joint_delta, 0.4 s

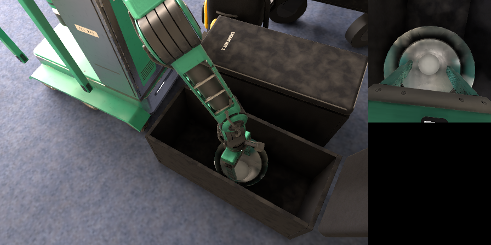R joints 31 111 22 62 13 -4 143, 802 -223 115, 19 -1 -98, -7 -100 0, 104. Camera 878 -589 1146, -31 37 -88, 87 48 -11

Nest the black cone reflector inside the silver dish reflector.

R498507500491498502499524
